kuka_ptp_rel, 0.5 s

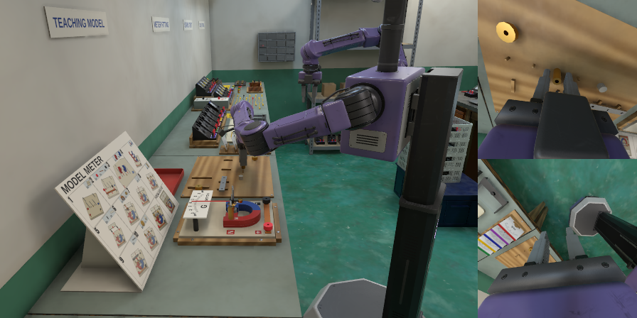R joints 157 51 34 119 -28 -93 -30, 420 -245 244, 0 0 -100, -97 -22 0, 35. L joints 67 24 107 80 -75 -114 -51, 554 89 32, 0 0 -100, -63 77 0, 30. Torso joints 728. Base. Camera -219 1217 558, 54 -77 -35, -82 -57 -2

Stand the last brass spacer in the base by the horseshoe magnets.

R: PTP_REL {A1 0.07, A2 0.05, A3 -0.02, A4 0.08, A5 -0.01, A6 -0.01, A7 0.04}
L: PTP_REL {A1 1.76, A2 0.94, A3 -0.16, A4 1.55, A5 2.69, A6 -1.79, A7 1.68}
L: GRIP(0.0)
